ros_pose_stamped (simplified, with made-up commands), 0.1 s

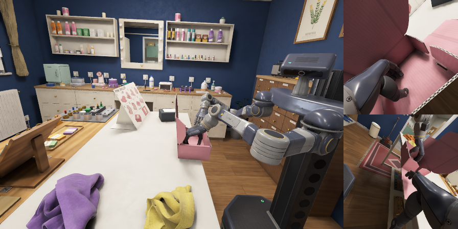R 439 -254 810, 5 13 -99, 33 93 14, 96, tips 15 -36 106, 21 130 107, 4 130 108, -13 131 105, -31 125 83. L 541 10 817, 0 0 -100, -97 22 0, 37, tips 16 -21 124, 21 -72 125, 5 -73 125, -12 -73 122, -27 -75 109. Base. Camera 667 796 1251, 0 -95 -32, -100 -1 5
right_pose: {position: {x: 0.4390, y: -0.2539, z: 0.8101}, orientation: {x: 0.169, y: 0.983, z: 0.069, w: 0.014}}
right_gripper: {position: 0.0960}
right_thumb: {thumb_x: 0.0153, thumb_y: -0.0362, thumb_z: 0.1062}
right_index: {index_x: 0.0210, index_y: 0.1300, index_z: 0.1071}
right_middle: {middle_x: 0.0039, middle_y: 0.1301, middle_z: 0.1080}
right_ring: {ring_x: -0.0125, ring_y: 0.1308, ring_z: 0.1049}
right_little: {little_x: -0.0307, little_y: 0.1254, little_z: 0.0829}
left_pose: {position: {x: 0.5414, y: 0.0102, z: 0.8174}, orientation: {x: 0.623, y: -0.783, z: 0.001, w: 0.001}}
left_gripper: {position: 0.0366}
left_thumb: {thumb_x: 0.0159, thumb_y: -0.0205, thumb_z: 0.1243}
left_index: {index_x: 0.0209, index_y: -0.0716, index_z: 0.1253}
left_middle: {middle_x: 0.0047, middle_y: -0.0726, middle_z: 0.1251}
left_ring: {ring_x: -0.0123, ring_y: -0.0726, ring_z: 0.1219}
left_little: {little_x: -0.0272, little_y: -0.0749, little_z: 0.1092}
base: {forward: 0.0000, left: 0.0000, turn_left: 0.000}

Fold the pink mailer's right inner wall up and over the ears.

right_pose: {position: {x: 0.4117, y: -0.2631, z: 0.8068}, orientation: {x: 0.232, y: 0.966, z: 0.108, w: 0.028}}
right_thumb: {thumb_x: 0.0153, thumb_y: -0.0361, thumb_z: 0.1062}
right_index: {index_x: 0.0209, index_y: 0.1300, index_z: 0.1071}
right_middle: {middle_x: 0.0039, middle_y: 0.1302, middle_z: 0.1081}
right_ring: {ring_x: -0.0125, ring_y: 0.1309, ring_z: 0.1048}
right_little: {little_x: -0.0306, little_y: 0.1256, little_z: 0.0829}
left_pose: {position: {x: 0.5402, y: 0.0107, z: 0.8088}, orientation: {x: 0.623, y: -0.782, z: -0.005, w: 0.003}}
left_gripper: {position: 0.0376}
left_thumb: {thumb_x: 0.0189, thumb_y: -0.0215, thumb_z: 0.1243}
left_index: {index_x: 0.0209, index_y: -0.0739, index_z: 0.1254}
left_middle: {middle_x: 0.0037, middle_y: -0.0725, middle_z: 0.1251}
left_little: {little_x: -0.0271, little_y: -0.0746, little_z: 0.1091}
base: {forward: 0.0001, left: 0.0001, turn_left: 0.000}
